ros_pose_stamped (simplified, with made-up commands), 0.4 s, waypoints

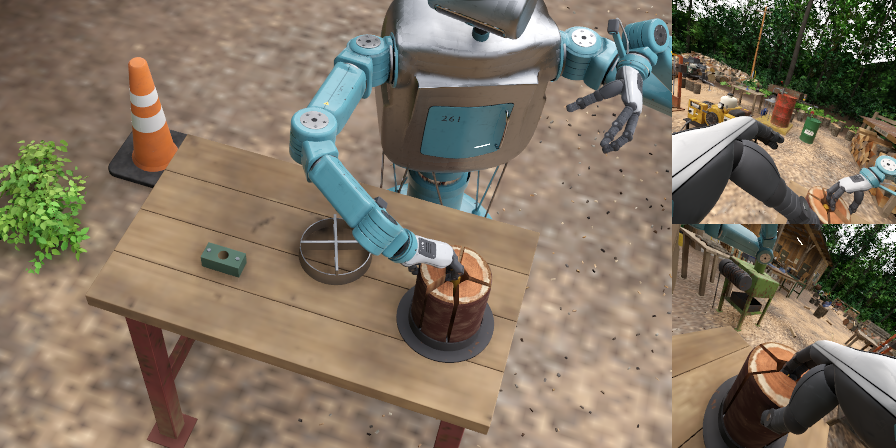R 606 -157 957, -17 11 -98, 17 98 8, 48, tips 15 15 124, 21 78 125, 4 78 125. L 465 137 1208, 31 -82 -49, -95 -29 -11, 96, tips 15 12 123, 21 -106 124, 4 -106 125. Base. Camera 1598 -474 2391, -61 7 -79, 8 100 3
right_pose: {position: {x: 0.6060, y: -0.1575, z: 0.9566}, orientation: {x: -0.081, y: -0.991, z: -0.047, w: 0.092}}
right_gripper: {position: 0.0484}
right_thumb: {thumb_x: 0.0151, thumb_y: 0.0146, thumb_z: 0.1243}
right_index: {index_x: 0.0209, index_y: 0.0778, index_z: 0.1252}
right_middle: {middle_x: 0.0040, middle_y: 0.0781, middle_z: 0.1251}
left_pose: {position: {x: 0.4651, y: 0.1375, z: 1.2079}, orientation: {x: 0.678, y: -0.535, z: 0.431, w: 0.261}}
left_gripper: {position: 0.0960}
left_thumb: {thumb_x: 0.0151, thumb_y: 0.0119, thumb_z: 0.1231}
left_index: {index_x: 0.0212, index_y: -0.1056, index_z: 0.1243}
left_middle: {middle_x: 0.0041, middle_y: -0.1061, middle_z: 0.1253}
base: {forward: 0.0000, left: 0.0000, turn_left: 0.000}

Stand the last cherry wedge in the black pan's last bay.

right_pose: {position: {x: 0.6062, y: -0.1572, z: 0.9449}, orientation: {x: -0.081, y: -0.991, z: -0.048, w: 0.091}}
right_gripper: {position: 0.0337}
right_thumb: {thumb_x: 0.0171, thumb_y: 0.0386, thumb_z: 0.1194}
right_index: {index_x: 0.0204, index_y: 0.0629, index_z: 0.1224}
right_middle: {middle_x: 0.0043, middle_y: 0.0702, middle_z: 0.1232}
left_pose: {position: {x: 0.4650, y: 0.1376, z: 1.2079}, orientation: {x: 0.678, y: -0.535, z: 0.432, w: 0.261}}
base: {forward: -0.0001, left: 0.0001, turn_left: 0.000}
